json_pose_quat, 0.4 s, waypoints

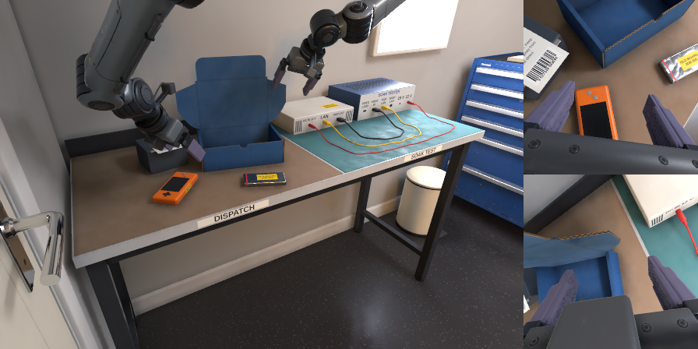R 324 -76 208, 57 16 -81, -11 -96 -27, 94. L 192 281 111, 43 -46 -78, -78 -62 -6, 90. Base. Camera -559 354 434, 82 -31 -48, -36 -93 -1
{"right": {"position": [0.324, -0.076, 0.208], "rotation": [0.113, -0.946, 0.094, -0.288], "gripper": 0.094}, "left": {"position": [0.192, 0.281, 0.111], "rotation": [0.118, 0.843, -0.422, 0.312], "gripper": 0.090}, "base": [0.000, 0.000, 0.000]}

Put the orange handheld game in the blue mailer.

{"right": {"position": [0.325, -0.076, 0.208]}, "left": {"position": [0.167, 0.323, 0.082], "rotation": [0.090, 0.903, -0.290, 0.304], "gripper": 0.094}}
